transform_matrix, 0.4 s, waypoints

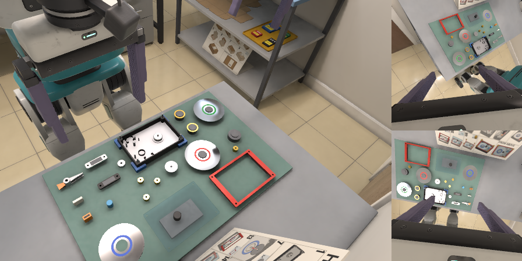R 463 -115 295, 0 0 -100, 0 -100 0, 128. L 393 354 279, 9 -41 -91, -39 -85 35, 128. Base. Camera 767 -222 634, -42 46 -78, 66 75 9
right matrix: 1.000 0.000 0.001 0.463 0.000 -1.000 0.001 -0.115 0.001 -0.001 -1.000 0.295; gripper: 0.128
left matrix: 0.915 -0.393 0.089 0.393 -0.326 -0.852 -0.410 0.354 0.237 0.346 -0.908 0.279; gripper: 0.128
base: 0.000 0.000 0.000

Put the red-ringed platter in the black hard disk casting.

right matrix: 1.000 -0.001 0.001 0.463 -0.001 -1.000 0.001 -0.116 0.001 -0.001 -1.000 0.294
left matrix: 0.834 -0.551 0.020 0.407 -0.527 -0.807 -0.267 0.339 0.164 0.212 -0.963 0.282
